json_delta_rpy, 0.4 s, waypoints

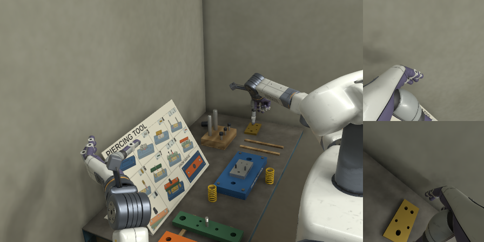R 499 -812 893, 0 0 -100, 8 -100 0, 96, tips 15 -16 122, 22 113 121, 4 113 124, -10 40 66, -21 39 59. L 586 46 1196, 28 -95 13, -96 -28 2, 96, tips 15 12 123, 21 -106 124, 4 -106 125, -13 -107 122, -28 -104 102. Base. Camera 43 628 1632, 46 -77 -45, -87 -48 -6

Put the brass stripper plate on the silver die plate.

{"right": {"position": {"x": 1.1, "y": 0.4, "z": -59.8}, "rotation": {"roll": -0.1, "pitch": 0.0, "yaw": 0.5}, "thumb": {"thumb_x": 0.1, "thumb_y": -0.2, "thumb_z": 0.5}, "index": {"index_x": -0.1, "index_y": 0.2, "index_z": 0.4}, "middle": {"middle_x": 0.3, "middle_y": -0.4, "middle_z": 0.1}, "ring": {"ring_x": -0.1, "ring_y": 0.2, "ring_z": -0.8}, "little": {"little_x": 0.3, "little_y": 0.1, "little_z": -0.4}}, "left": {"position": {"x": 0.1, "y": 0.0, "z": -0.2}}}
